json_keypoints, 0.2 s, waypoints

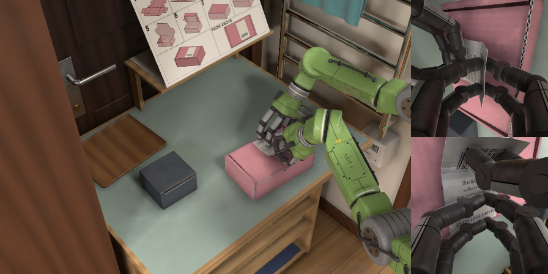R 655 -29 81, 9 58 -81, 10 80 59, 0, tips 18 0 142, 18 10 148, -18 11 149, -18 2 143. L 590 -18 98, 58 -11 -81, -80 15 -59, 0, tips 19 10 143, 18 -2 142, -18 -3 142, -18 9 144. Base. Camera -29 774 1140, 54 -45 -71, -67 -74 -4
{"right": {"points": [643.9, -99.1, 178.3, 653.9, -37.3, 75.4, 655.9, -21.3, 87.2], "thumb": [18.5, 0.1, 142.3], "index": [18.4, 9.5, 148.4], "middle": [-18.4, 10.9, 148.9], "ring": [-18.4, 1.9, 142.6]}, "left": {"points": [521.0, -5.0, 195.8, 582.0, -16.6, 92.6, 598.0, -19.6, 104.3], "thumb": [18.6, 9.6, 143.5], "index": [18.4, -2.5, 141.7], "middle": [-18.4, -2.6, 141.6], "ring": [-18.4, 9.1, 143.6]}, "base": [0.0, 0.0, 0.000]}

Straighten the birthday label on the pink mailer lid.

{"right": {"points": [642.6, -97.6, 164.7, 650.8, -35.5, 61.8, 652.9, -19.5, 73.6], "thumb": [18.4, -2.7, 144.3], "index": [18.4, -3.7, 143.1], "middle": [-18.4, -4.3, 142.8], "ring": [-18.4, 1.0, 143.5]}, "left": {"points": [530.9, -7.1, 202.3, 579.0, -15.8, 92.2, 596.2, -19.0, 101.8], "thumb": [18.6, 12.6, 145.5], "index": [18.4, -6.5, 143.7], "middle": [-18.4, -6.6, 143.6], "ring": [-18.4, 10.1, 144.6]}, "base": [-0.1, 0.0, 0.000]}
